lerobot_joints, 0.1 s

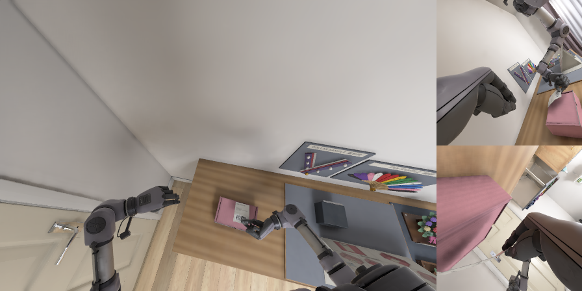R joints -31 22 100 103 -79 148, 201 -144 909, 64 77 -4, -75 61 -27, 0, tips 10 43 124, 20 46 124, 5 45 62, -12 43 56, -28 41 51. L joints -1 21 121 95 -87 -60, 362 111 1104, 0 -62 -79, 0 79 -62, 0, tips 15 -41 124, 21 -51 126, 5 -49 125, -12 -42 60, -27 -38 55. Torso joints 786. Base. Camera 222 -21 1722, 46 -15 -87, -32 -95 0
{"right_j1.pos": -31.2, "right_j2.pos": 22.1, "right_j3.pos": 99.6, "right_j4.pos": 102.7, "right_j5.pos": -79.1, "right_j6.pos": 148.1, "right_grip.pos": 0, "right_thumb_x.pos": 10.5, "right_thumb_y.pos": 42.6, "right_thumb_z.pos": 124.1, "right_index_x.pos": 20.3, "right_index_y.pos": 46.3, "right_index_z.pos": 124.1, "right_middle_x.pos": 5.0, "right_middle_y.pos": 44.9, "right_middle_z.pos": 62.4, "right_ring_x.pos": -11.8, "right_ring_y.pos": 42.8, "right_ring_z.pos": 56.2, "right_little_x.pos": -27.8, "right_little_y.pos": 40.5, "right_little_z.pos": 51.3, "left_j1.pos": -1.2, "left_j2.pos": 21.3, "left_j3.pos": 121.0, "left_j4.pos": 95.3, "left_j5.pos": -86.6, "left_j6.pos": -60.3, "left_grip.pos": 0, "left_thumb_x.pos": 14.7, "left_thumb_y.pos": -41.0, "left_thumb_z.pos": 124.3, "left_index_x.pos": 20.8, "left_index_y.pos": -51.3, "left_index_z.pos": 125.7, "left_middle_x.pos": 5.0, "left_middle_y.pos": -49.1, "left_middle_z.pos": 124.9, "left_ring_x.pos": -11.6, "left_ring_y.pos": -41.5, "left_ring_z.pos": 60.4, "left_little_x.pos": -27.3, "left_little_y.pos": -38.4, "left_little_z.pos": 54.9, "t1.pos": 786.3, "forward.pos": 0.0, "left.pos": 0.0, "turn_left.pos": 0.0}

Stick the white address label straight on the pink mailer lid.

{"right_j1.pos": -30.8, "right_j2.pos": 21.7, "right_j3.pos": 98.6, "right_j4.pos": 102.4, "right_j5.pos": -79.5, "right_j6.pos": 147.6, "right_grip.pos": 0, "right_thumb_x.pos": 15.4, "right_thumb_y.pos": 54.0, "right_thumb_z.pos": 120.4, "right_index_x.pos": 19.4, "right_index_y.pos": 37.9, "right_index_z.pos": 120.4, "right_middle_x.pos": 5.0, "right_middle_y.pos": 44.4, "right_middle_z.pos": 62.7, "right_ring_x.pos": -11.6, "right_ring_y.pos": 42.6, "right_ring_z.pos": 56.4, "right_little_x.pos": -27.5, "right_little_y.pos": 40.3, "right_little_z.pos": 51.6, "left_j1.pos": -1.2, "left_j2.pos": 21.3, "left_j3.pos": 121.0, "left_j4.pos": 95.3, "left_j5.pos": -86.6, "left_j6.pos": -60.3, "left_grip.pos": 0, "left_thumb_x.pos": 15.7, "left_thumb_y.pos": -44.0, "left_thumb_z.pos": 123.2, "left_index_x.pos": 20.7, "left_index_y.pos": -47.9, "left_index_z.pos": 124.5, "left_middle_x.pos": 5.0, "left_middle_y.pos": -47.9, "left_middle_z.pos": 124.6, "left_ring_x.pos": -11.5, "left_ring_y.pos": -41.6, "left_ring_z.pos": 60.4, "left_little_x.pos": -27.1, "left_little_y.pos": -38.5, "left_little_z.pos": 54.9, "t1.pos": 786.2, "forward.pos": -0.2, "left.pos": 0.2, "turn_left.pos": 0.0}
